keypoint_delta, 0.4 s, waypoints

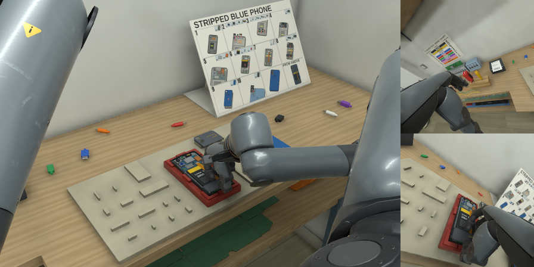R 45 621 745, 0 100 -1, -37 1 93, 9, tips 17 28 108, 25 64 109, 6 44 75, -13 40 67. L -257 256 368, 0 100 0, 90 0 -43, 96, tips 17 13 122, 29 -106 123, 6 -107 125, -18 -107 121. Base. Camera 662, 0 55 84, 100 -1 0

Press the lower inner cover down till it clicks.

R503503503499500504503500495t500501500i500495500m500500500r500500499 L500500500 B500500500
